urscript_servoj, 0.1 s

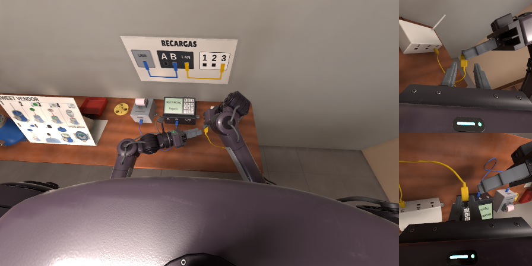R joints 11 -1 -34 112 65 -112 145, 439 -12 249, 14 41 -90, -22 90 37, 13. L joints -17 10 4 111 -66 -1 54, 410 31 243, 42 -89 -16, -58 -40 71, 34. Torso joints 836. Base. Camera 119 5 768, 48 3 -88, 6 -100 0
servoj([0.1858, -0.0184, -0.5926, 1.9547, 1.1264, -1.9538, 2.5249]) # right
rq_move(225) # right
servoj([-0.2980, 0.1824, 0.0647, 1.9348, -1.1435, -0.0180, 0.9443]) # left
rq_move(177) # left
set_torso([0.836])
set_base([0.000, 0.000, 0.0000])

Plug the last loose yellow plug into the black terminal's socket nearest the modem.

servoj([0.1842, -0.0224, -0.5995, 1.9766, 1.1621, -1.9373, 2.5923]) # right
rq_move(255) # right
set_base([0.000, 0.000, 0.0001])
